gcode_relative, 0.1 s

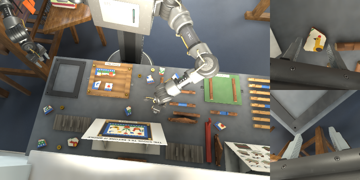R 385 -473 122, 0 0 -100, 94 -34 0, 64. L 503 315 34, 0 0 -100, -98 20 0, 60. Base. Camera 840 232 1179, -34 -7 -94, -21 98 1

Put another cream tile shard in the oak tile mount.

T2 G91 G1 X0.0 Y0.4 Z-2.8
